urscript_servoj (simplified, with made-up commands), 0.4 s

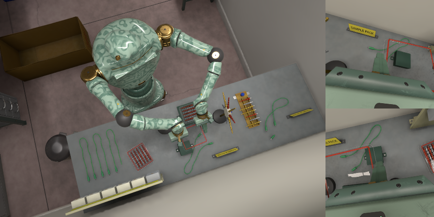R joints 110 -3 -121 64 106 -72 -77, 639 -3 168, 45 -10 -89, -19 -98 1, 0. L joints 106 36 -118 93 56 -46 -92, 669 177 168, 72 -15 -68, -20 -98 -1, 0. Torso joints 303. Base. Camera 605 -121 1463, -16 11 -98, 53 84 1
right: servoj([1.9265, -0.0512, -2.1196, 1.1219, 1.8552, -1.2600, -1.3503])
right: rq_move(255)
left: servoj([1.8535, 0.6318, -2.0643, 1.6260, 0.9751, -0.8086, -1.6104])
left: rq_move(255)
set_torso([0.303])
set_base([0.000, 0.000, 0.0000])

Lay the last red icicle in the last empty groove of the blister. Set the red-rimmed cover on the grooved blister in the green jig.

right: servoj([2.0600, -0.1235, -2.0431, 1.1703, 2.0002, -1.4176, -1.2334])
left: servoj([2.0626, 0.8154, -2.1149, 1.8189, 1.1525, -0.8252, -1.7547])
set_base([0.000, 0.000, -0.0002])
